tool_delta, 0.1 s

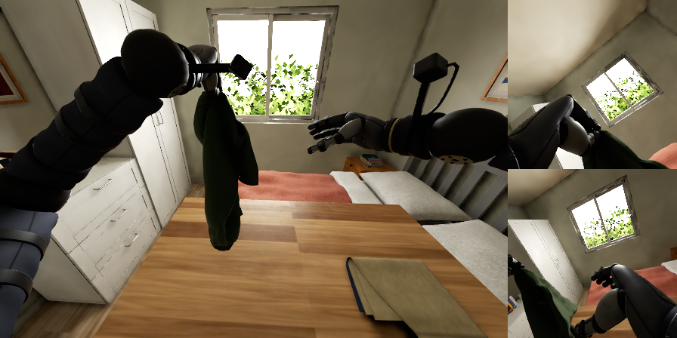R 140 125 381, -84 45 32, 26 -20 95, 83, tips 15 -2 125, 21 95 125, 4 96 125, -12 97 122, -27 95 107. L -91 24 464, 6 61 79, -3 79 -61, 0, tips 14 -36 122, 21 -47 124, 4 -47 126, -12 -47 122, -27 -48 110. Base. Head 3 29. Camera 667, 0 48 88, 100 0 0

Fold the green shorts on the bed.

R508494502497503516501t500500500i500501500m500499500r500500500l499503499 L496502506499494496500t506468483i497520489m501511494l500500500 B500500500
